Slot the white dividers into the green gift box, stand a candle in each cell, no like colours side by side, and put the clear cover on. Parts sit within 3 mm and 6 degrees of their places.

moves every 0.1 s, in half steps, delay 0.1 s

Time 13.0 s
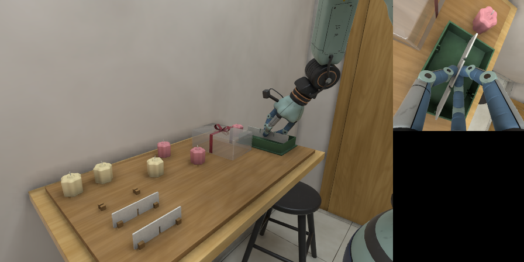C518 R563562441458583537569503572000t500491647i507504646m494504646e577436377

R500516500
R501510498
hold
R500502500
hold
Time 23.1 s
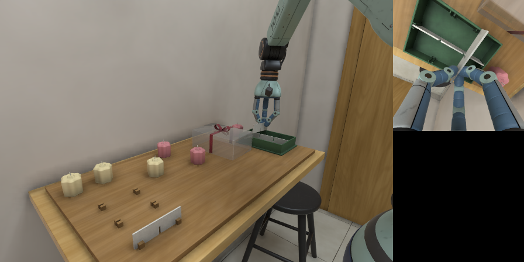C518 R562555451497600492429503570000t500491647i506505646m494504646e567445384

R500510500
R502506501
R503504503
R505502504
R501502503504500495500
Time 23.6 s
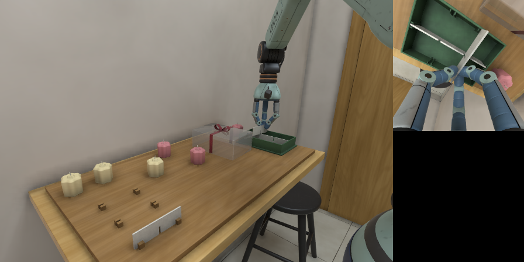C518 R562557451498600492429504570000t500491647i506505646m494504646e567447385

R498504499509500491500
R495506496510500492500
R495508496507500494500
R497512497503500497500
R499518497501500498500
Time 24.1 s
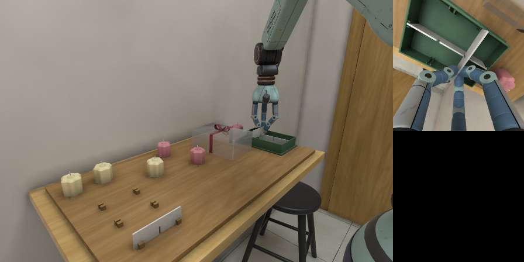C518 R562559451503600498429504570000t500491647i506505646m494504646e565445383

R500520500
R500518500
R500514500
R500510500
hold
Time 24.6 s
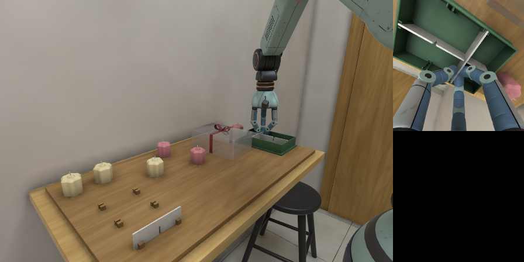C518 R562564451504600498429504570000t500491647i506505646m494504646e564447385

R500502500
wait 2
Rt500509496i491494494m510493494
Rt500503499i497498498m504498498
Rt500499500i501500500m499500500
Rt500497500i503501500m497501500
Rt500495500i504502500m496502500
